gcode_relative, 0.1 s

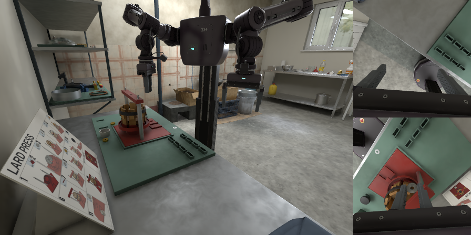R 528 -91 292, 0 0 -100, 96 27 0, 23. L 505 330 265, 0 0 -100, 0 -100 0, 110. Base. Camera 1145 410 451, -81 -45 -36, -49 87 0

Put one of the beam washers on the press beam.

T1 G91 G1 X10.1 Y-8.4 Z-3.5 A0.0 B0.0 C0.0 S0.0
